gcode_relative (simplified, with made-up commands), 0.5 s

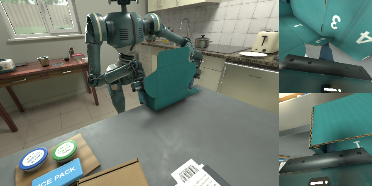R 452 -109 829, 52 1 -85, -1 100 0, 9. L 495 184 853, 37 -56 -75, 1 80 -59, 0. Base. Camera 948 -443 1203, -76 44 -47, 52 85 -4

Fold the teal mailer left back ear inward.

T1 G91 G1 X0.0 Y0.0 Z0.0 A0.0 B0.0 C0.0 S6.5
T2 G91 G1 X-31.6 Y-62.7 Z-4.8 A10.7 B-7.2 C4.1 S0.0
